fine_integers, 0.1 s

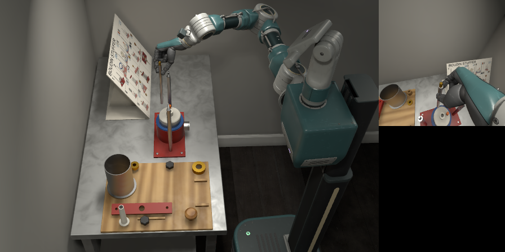R 492 -320 378, 31 40 -86, 79 -61 0, 0, tips 14 37 124, 16 58 125, 7 45 63, -10 42 56, -22 41 51. Base. Camera 518 886 1428, -7 -66 -75, -99 11 0
49216,-32031,37751,-25415,-12430,-6888,0,1417,3724,12407,1582,5799,12509,685,4499,6301,-988,4205,5626,-2193,4149,5126,0,0,0

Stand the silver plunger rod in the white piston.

46644,-33915,35801,-25381,-12485,-6854,0,1735,5557,11680,1900,3975,11751,682,4503,6295,-997,4224,5602,-2159,4150,5124,4,4,0
